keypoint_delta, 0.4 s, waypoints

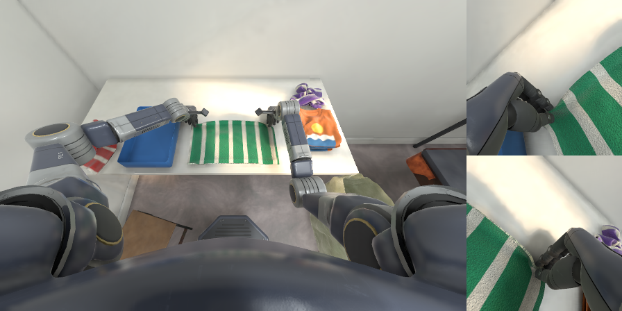R 189 643 530, 0 100 -3, 0 3 100, 0, tips 15 39 125, 21 52 126, 4 50 125, -12 47 121, -28 49 109. L -195 624 515, 0 100 0, 0 0 -100, 1, tips 15 -38 126, 22 -53 127, 4 -53 127, -13 -47 122, -28 -49 109. Base. Head 0 62. Camera 666, 0 88 47, 100 0 0

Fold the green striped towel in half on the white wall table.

R500500504500500474500501527t500484500i500517501m500517500r499524501l500524501 L500500500500500505500500496t502477492i499512495m501509495r500500500l500500500 B500500500
